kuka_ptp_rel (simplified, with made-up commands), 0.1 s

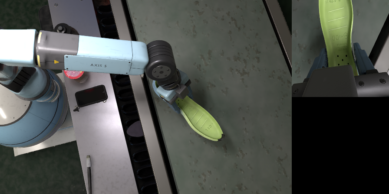R joints 48 16 32 90 -35 54 53, 783 -331 448, 29 -44 -85, -83 -55 0, 56. Camera 625 -441 1277, 5 19 -98, 97 -25 0

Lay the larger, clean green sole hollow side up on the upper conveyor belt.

PTP_REL {A1 -0.42, A2 1.81, A3 1.26, A4 -1.69, A5 -1.79, A6 1.03, A7 1.51}
GRIP(52.1)
